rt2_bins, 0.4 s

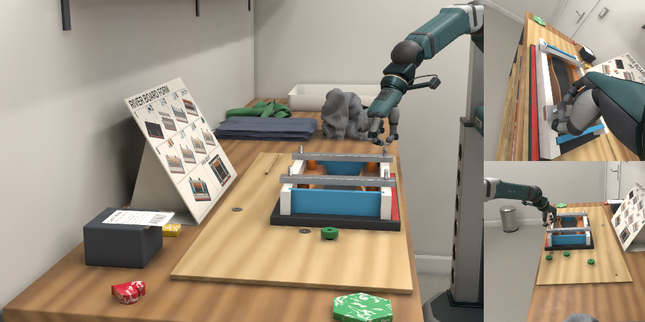R 677 -428 118, 4 3 -100, 77 -63 1, 11, tips 17 26 107, 19 59 108, 6 45 64. Base. Camera 2313 -494 462, -96 -16 -23, -16 99 -1

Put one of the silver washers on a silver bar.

0 128 128 122 128 128 128 255 128 128 128 128 128 128 128 128 128 128 128 128
